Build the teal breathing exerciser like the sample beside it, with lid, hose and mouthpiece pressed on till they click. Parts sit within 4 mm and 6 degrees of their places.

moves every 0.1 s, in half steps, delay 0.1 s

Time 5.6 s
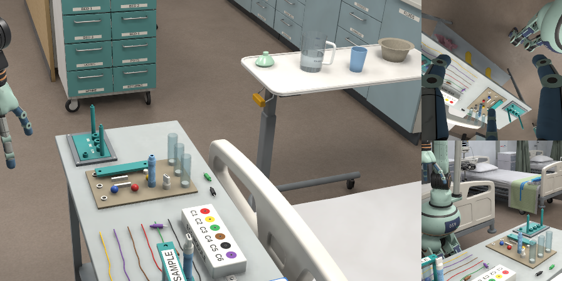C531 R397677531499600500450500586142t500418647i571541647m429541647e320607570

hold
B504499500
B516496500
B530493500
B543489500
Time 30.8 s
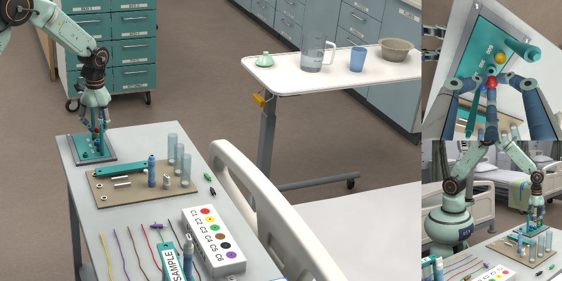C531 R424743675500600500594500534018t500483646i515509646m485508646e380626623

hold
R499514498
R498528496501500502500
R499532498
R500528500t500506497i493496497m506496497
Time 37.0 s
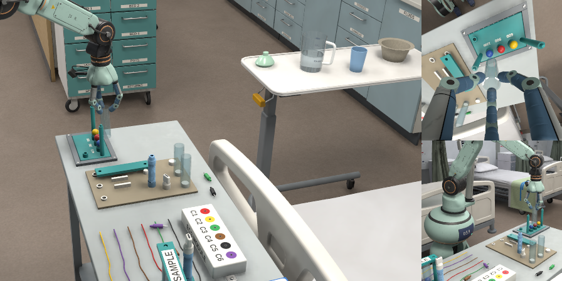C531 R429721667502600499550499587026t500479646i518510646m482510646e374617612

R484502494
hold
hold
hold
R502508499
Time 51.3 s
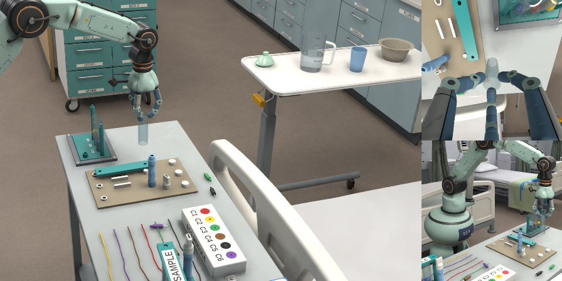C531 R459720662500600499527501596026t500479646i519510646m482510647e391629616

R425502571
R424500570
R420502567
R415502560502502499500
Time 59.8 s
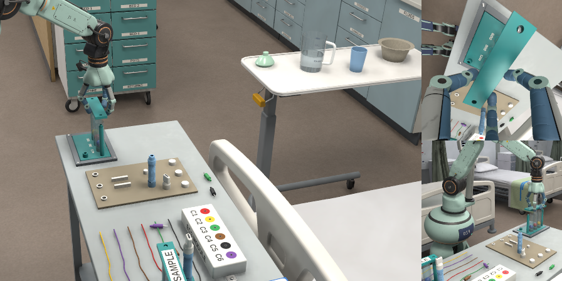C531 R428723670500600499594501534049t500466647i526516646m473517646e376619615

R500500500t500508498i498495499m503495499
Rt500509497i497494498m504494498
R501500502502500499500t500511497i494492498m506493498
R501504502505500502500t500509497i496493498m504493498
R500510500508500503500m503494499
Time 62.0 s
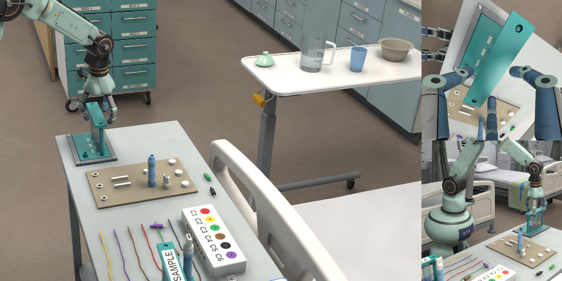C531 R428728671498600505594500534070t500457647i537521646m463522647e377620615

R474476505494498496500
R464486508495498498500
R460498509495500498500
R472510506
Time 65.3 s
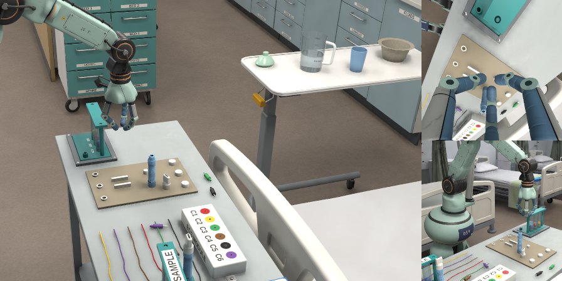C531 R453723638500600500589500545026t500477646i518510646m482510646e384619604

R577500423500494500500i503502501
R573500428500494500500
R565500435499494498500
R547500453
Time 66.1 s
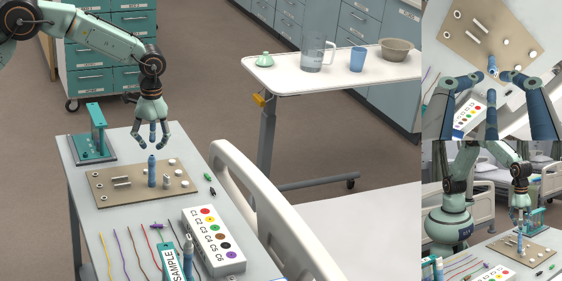C531 R473723618500600500586500550032t500476646i521512647m479512647e395625599

R500500500
R500502500t500501500
R501514502t500504499i495497498m505497498
R501528502498498501500t500503500i497499500m503499500
R501538502t500504499i494497498m506497498
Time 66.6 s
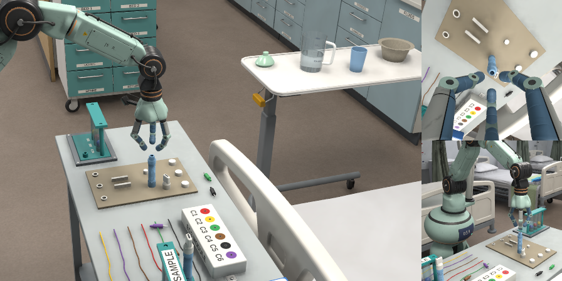C531 R473726618500600500586500551026t500479646i518510646m482510646e396627599

R499542503t500503501i498499501m502499501
R498536501t500504501i497498501m503498501
R498528501m502499501
R500514500t500505500i496498500m504498500
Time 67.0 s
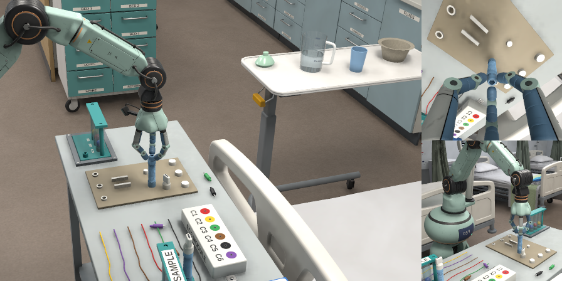C531 R473733619500600499586500551019t500483647i515509647m485509647e399629600

Rt500506500i495497500m505497500
Rt500506500
Rt500503498i496498498m503498498
R500500500t500506496i491495495m509495495
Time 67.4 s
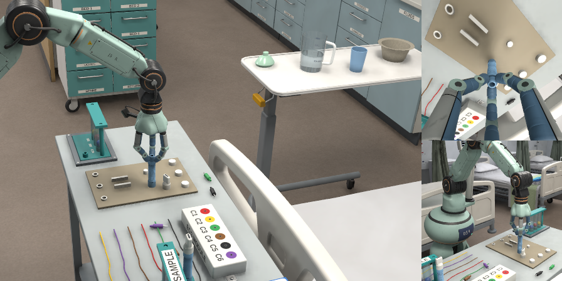C531 R473734619500600499586500551014t500486648i513508648m487508648e399629600

R500490500t500507496i490494494m510494494
R499472503t500510496i488493494m513493494
R490452507t500511495m513493493
R478440514t500511495i486492493m514493493
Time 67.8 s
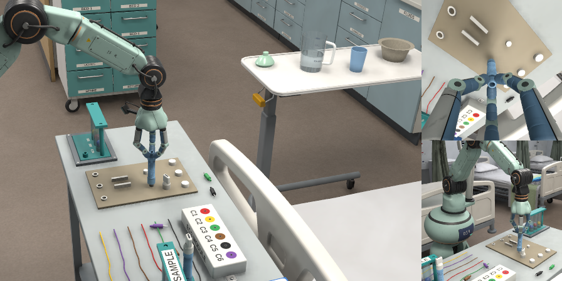C531 R472728619500600500586500551012t500487647i512507647m488507647e396627600

R459432525t500512495i485491492m515492492
R440428538t500512494i483491490m516491491
R428432546t500513493i482490489m517491490
R425438547
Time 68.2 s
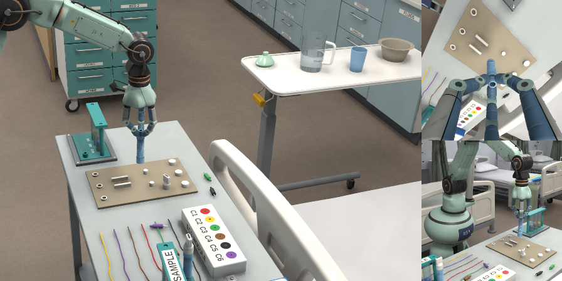C531 R460713627501600499586500551011t500488647i512507647m488507647e384618600

R423442548501502502500
R422448551
R420456552
R417462553
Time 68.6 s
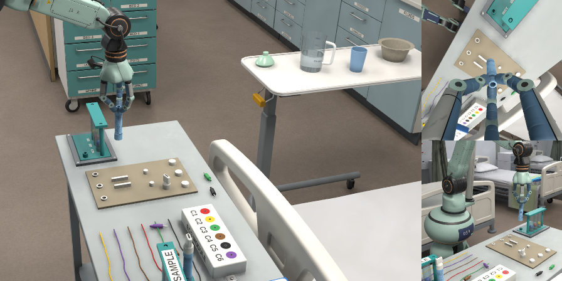C531 R443701638501600499586500550011t500488646i512508647m488507647e370611599

R414472557
R412486557
R422510551
R434536543
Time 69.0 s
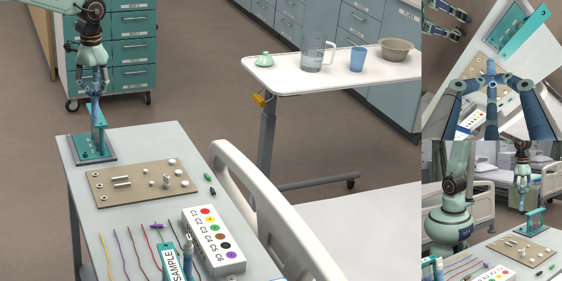C531 R424698650501600499586500550011t500488646i512508647m488507647e361608597

R456566529t500512494m518491489
R474586516
R490592507
R499588503
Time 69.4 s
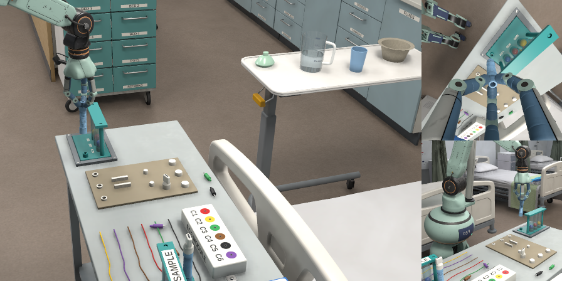C531 R417716655500600499586500550011t500488646i512507647m488507647e364610601

R500564500
R500538500
R500516500
hold
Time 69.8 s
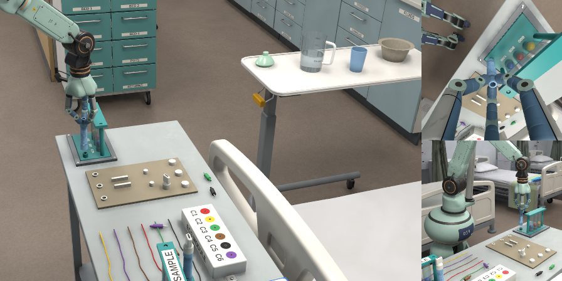C531 R417725655500600499586500550011t500488646i512507647m488507647e367612605

R499500498
hold
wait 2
R500504500504500498500i481490488
R499510498505502496500
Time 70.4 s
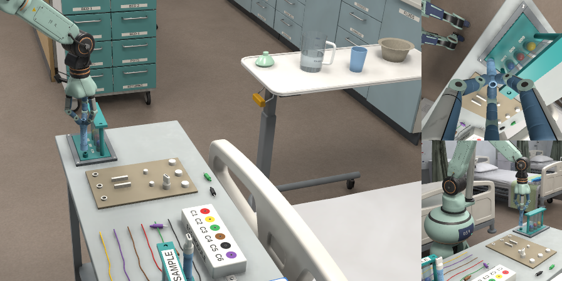C531 R417726655500600501586499550011t500488646i512507647m488507647e367612605

R498514496505502496500
R499518498505500496500
R500520500
R500518500
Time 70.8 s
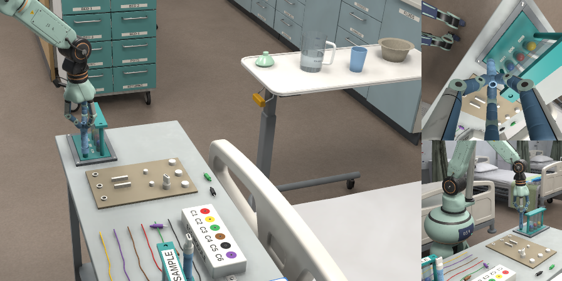C531 R417730654503600503587495550011t500488646i512508647m488507647e367612605

R500510500
hold
Rm519492489
R500500500
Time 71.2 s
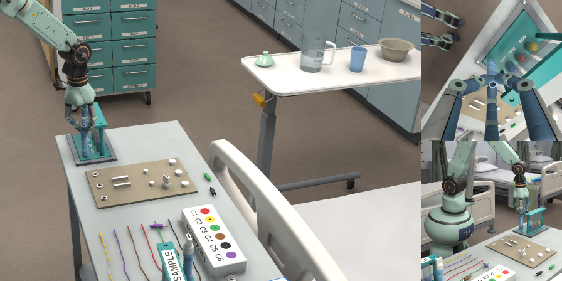C531 R417731654503600503587495550011t500488646i512508647m488507647e368612605

R500502500i479489487m520491488
R500506500t500513493i478489486m521491487
R500512500
R500518500
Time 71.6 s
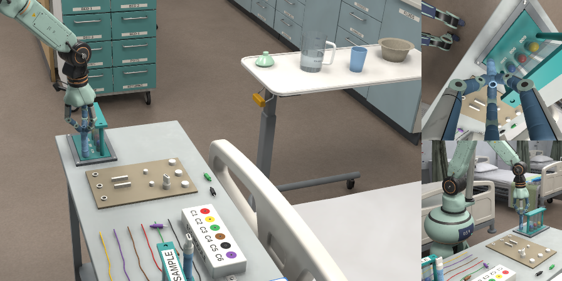C531 R417732654503600503587496550011t500488646i512508647m488507647e368613606

R500522500
R500532500
R500538500t500515492i480488487m519488488
R500538500
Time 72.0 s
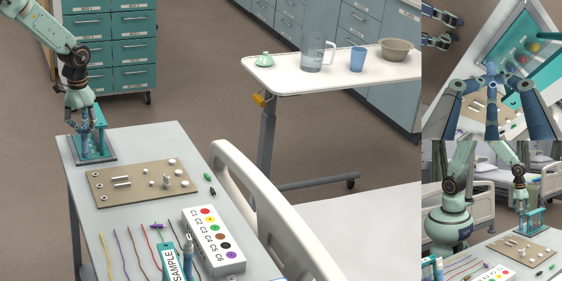C531 R417733654504600504587494550010t500490645i513507646m488507646e369613606

hold
R500528500
R500518500
R501510502
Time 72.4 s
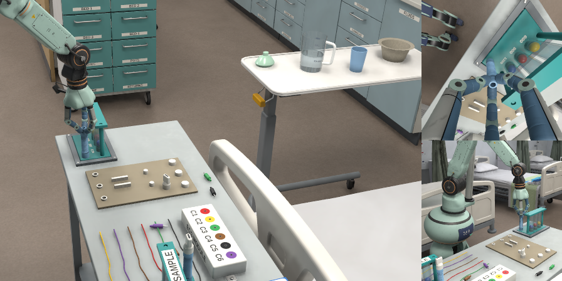C531 R417733654504600504587494550010t500490645i513508646m489507646e368613606

R501500502
R501492502
R500486500
R500486500
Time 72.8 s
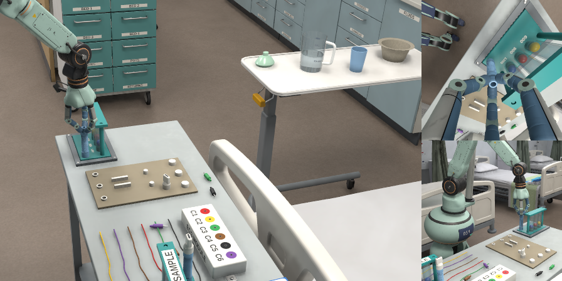C531 R417732654503600503587495550011t500489646i513508647m489507646e368612605

hold
hold
hold
R499508498
R499514498t500511495i484490491m514491492
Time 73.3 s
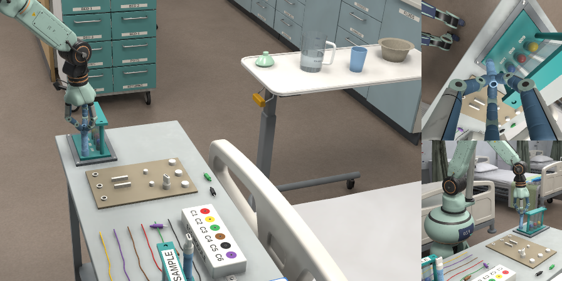C531 R417731654503600503587495550011t500489646i513508647m489507647e368612605

R500510500t500504498i494497497m505497497
Rt500499500i501501500m499501500
Rt500497500i503502500m497502500
Rt500495500i505503500m496503500
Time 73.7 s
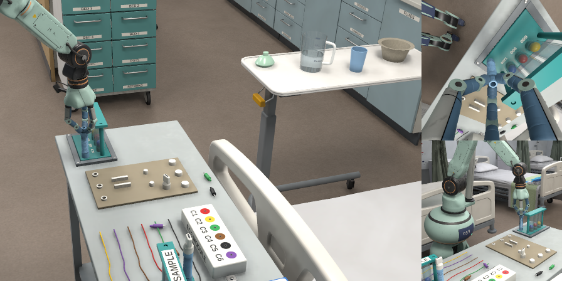C531 R417733654503600503587495550013t500487646i514509647m488508647e369613606

Rt500490500i508504500m492505500
Rt500489500i505503500m493503500
Rt500493500i502501500m495502500
Rt500498500m498500500
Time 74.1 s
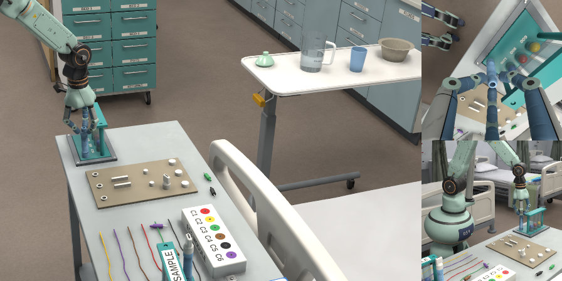C531 R417733654503600503587495550030t500477646i520512647m481512647e369613606

hold
hold
hold
R500486500
R502472499t500496501i504502500m497502500
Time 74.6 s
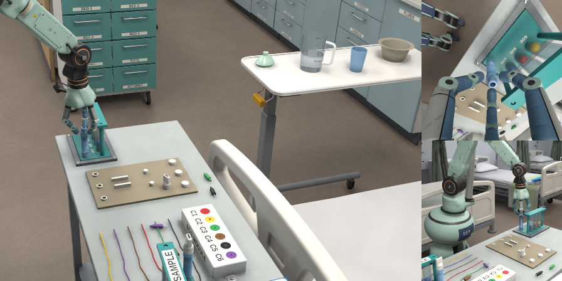C531 R417732654503600503587496550031t500477646i520512647m480512647e368612605

R514458492500496500500
R532454479498494501500t500497500
R561468466498492501500
R584486453498490501500
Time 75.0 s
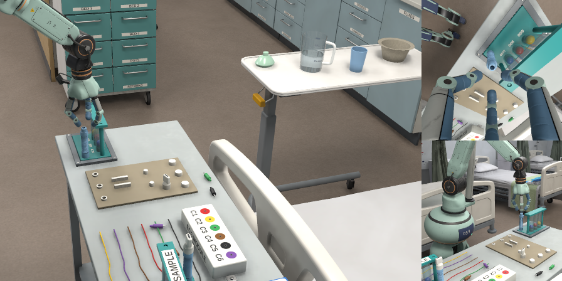C531 R425723650503600503584496553038t500473647i524514647m477513647e368611602

R594504446498488501500
R594516446498490501500
R595524448498490501500
R595528448497488499500
